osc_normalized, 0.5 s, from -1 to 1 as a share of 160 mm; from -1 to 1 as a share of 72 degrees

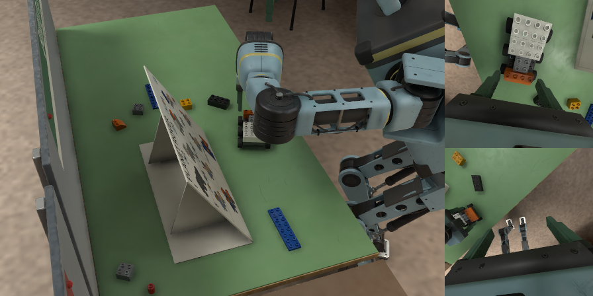R 461 -148 265, 0 0 -100, 0 -100 0, 110. L 465 93 74, 0 0 -100, 99 16 0, 74. Base. Camera 338 1227 981, 14 -71 -69, -98 -20 1

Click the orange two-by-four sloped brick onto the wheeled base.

[0.000, 0.000, 0.000, 0.000, 0.000, 0.000, -1.00, 0.008, -0.038, -0.099, 0.000, 0.000, 0.000, -0.34, 0.000, 0.000, 0.000]
